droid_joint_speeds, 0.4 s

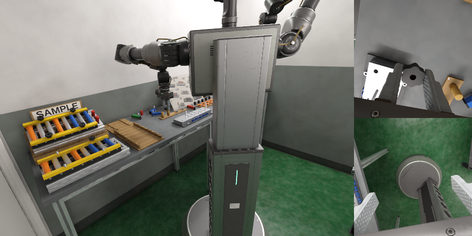R joints 169 34 -146 144 -45 37 -138, 318 -285 422, 0 0 -100, -62 -78 0, 110. L joints 95 54 -117 138 -72 -15 130, 343 329 138, 0 0 -100, 66 75 0, 31. Torso joints 808. Base. Camera -807 224 525, 93 3 -38, 0 -100 -7

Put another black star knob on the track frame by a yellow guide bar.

[0.00, 0.02, -0.02, -0.01, -0.01, -0.01, -0.03, 0.00, 0.14, 1.00, -0.13, 0.14, -0.11, -0.06, 0.35, 1.00, 0.000, 0.000, 0.000, 0.000]
